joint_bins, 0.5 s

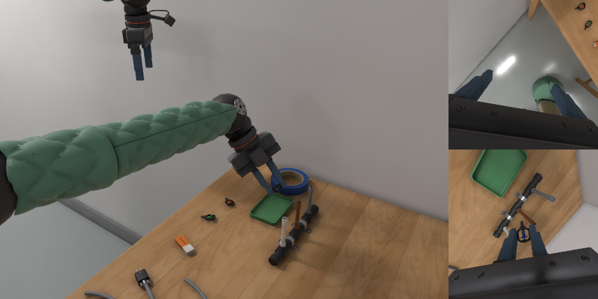R joints 90 -12 -102 44 -116 73 -46, 1024 270 143, 54 -16 -83, 81 38 45, 23. L joints -20 115 18 105 112 -81 22, 670 585 330, 0 0 -100, 0 -100 0, 110. Torso joints 669. Camera 928 -443 642, -3 87 -49, 100 2 -2

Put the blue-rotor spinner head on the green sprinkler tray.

119 125 143 119 132 115 181 1 128 128 128 128 128 128 128 255 128
